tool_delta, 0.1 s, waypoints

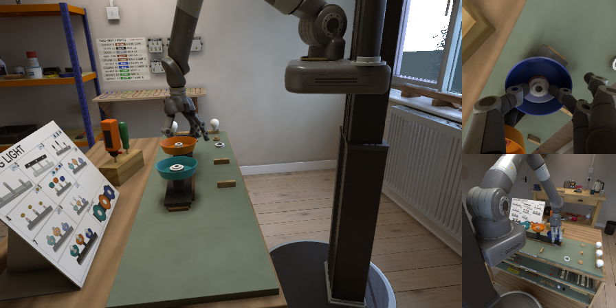R -204 364 1135, -1 100 0, 78 1 62, 35, tips 0 -30 175, 30 94 176, 0 28 178, -30 94 176. Base. Camera 476, -1 35 94, 100 3 0

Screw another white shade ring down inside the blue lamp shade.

R502500498500500502505t500497500i500500500m500503500r500501500 B501500500
